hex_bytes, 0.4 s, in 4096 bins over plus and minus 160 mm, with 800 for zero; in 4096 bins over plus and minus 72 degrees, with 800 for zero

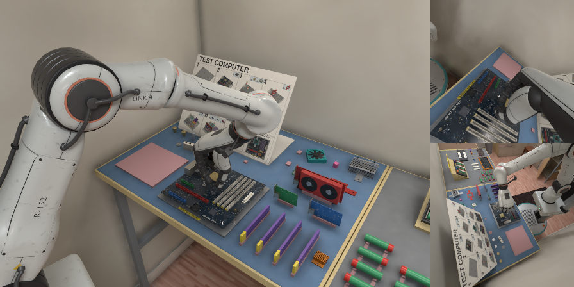R -28 612 716, 1 100 0, -80 0 60, 4, tips 21 48 176, 22 85 178, 9 62 104, -14 57 91, -31 57 80. Base. Camera 667, -2 56 83, 100 4 0

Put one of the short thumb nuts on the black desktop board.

802800789800800800EEB80080080080080080080180680F8017FB8167FB80282B800800800
